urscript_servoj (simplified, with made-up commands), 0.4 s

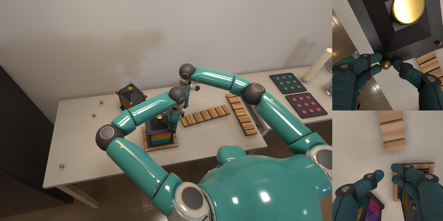R joints 101 15 -74 49 -87 90 59, 539 55 165, 0 1 -100, -100 8 0, 12, tips 0 -15 145, 12 14 146, -12 14 146. L joints 87 58 -66 113 -86 93 43, 405 145 176, 0 1 -100, 86 -51 0, 18, tips 0 17 146, 12 -17 147, -12 -18 147. Torso joints 484. Base. Camera -37 334 953, 56 -19 -80, -28 -96 3
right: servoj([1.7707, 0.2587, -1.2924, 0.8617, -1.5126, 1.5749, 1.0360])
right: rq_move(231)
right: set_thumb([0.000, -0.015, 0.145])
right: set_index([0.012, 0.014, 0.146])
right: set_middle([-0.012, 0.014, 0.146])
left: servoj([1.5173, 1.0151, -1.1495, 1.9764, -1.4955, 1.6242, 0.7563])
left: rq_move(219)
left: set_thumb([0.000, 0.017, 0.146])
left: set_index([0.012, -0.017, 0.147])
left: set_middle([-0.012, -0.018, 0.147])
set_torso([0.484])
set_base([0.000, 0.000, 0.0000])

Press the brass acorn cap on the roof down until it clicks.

right: servoj([1.7695, 0.2586, -1.2925, 0.8623, -1.5125, 1.5743, 1.0361])
right: rq_move(230)
right: set_index([0.012, 0.013, 0.146])
right: set_middle([-0.012, 0.015, 0.146])
left: servoj([1.5198, 1.0150, -1.1477, 1.9749, -1.4916, 1.6271, 0.7559])
left: rq_move(255)
left: set_thumb([0.000, 0.010, 0.144])
left: set_index([0.012, -0.012, 0.145])
left: set_middle([-0.012, -0.011, 0.146])
